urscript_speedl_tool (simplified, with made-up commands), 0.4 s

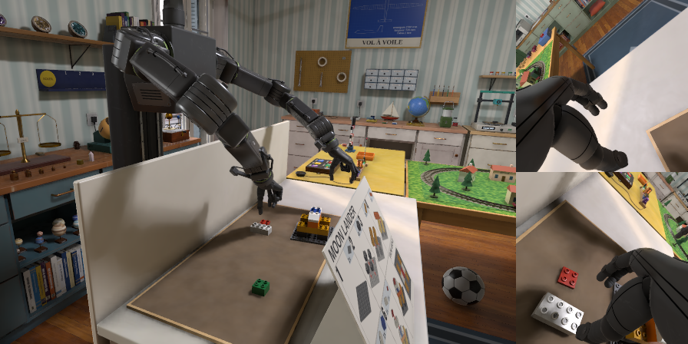R 40 388 968, 0 100 0, 52 0 85, 56, tips 13 4 105, 20 73 105, 6 73 105, -8 34 55, -18 33 50. L 317 331 1128, 0 100 0, -96 0 28, 56, tips 13 -5 104, 20 -73 105, 5 -73 105, -9 -33 56, -18 -32 50. Base. Camera 481, 1 27 96, 100 -3 0

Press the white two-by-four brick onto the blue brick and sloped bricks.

right: speedl(in_tool([0.018, -0.012, 0.039, -0.02, 0.01, -0.19]), a=5)
right: rq_move(77)
right: set_thumb([0.000, 0.000, 0.000])
right: set_index([0.000, 0.000, 0.000])
right: set_middle([0.000, 0.000, 0.000])
right: set_ring([0.000, 0.000, 0.000])
right: set_little([0.000, 0.000, 0.000])
left: speedl(in_tool([0.000, 0.000, 0.000, 0.00, 0.00, 0.00]), a=5)
left: rq_move(79)
left: set_thumb([0.000, 0.000, 0.000])
left: set_index([0.000, 0.000, 0.000])
left: set_middle([0.000, 0.000, 0.000])
left: set_ring([0.000, 0.000, 0.000])
left: set_little([0.000, 0.000, 0.000])
set_base([0.000, 0.000, 0.000])
